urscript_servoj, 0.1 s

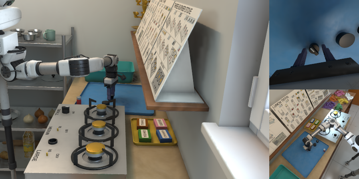R joints 23 99 -96 97 -81 82 -88, 723 223 30, 0 0 -100, -34 -94 0, 52. Torso joints 579. Base. Camera 767 -1458 667, 5 94 -33, 100 -4 5
servoj([0.4045, 1.7347, -1.6827, 1.6860, -1.4180, 1.4381, -1.5314])
rq_move(135)
set_torso([0.579])
set_base([0.000, 0.000, 0.0000])

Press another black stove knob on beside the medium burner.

servoj([0.4028, 1.7235, -1.6954, 1.6865, -1.4311, 1.4262, -1.5293])
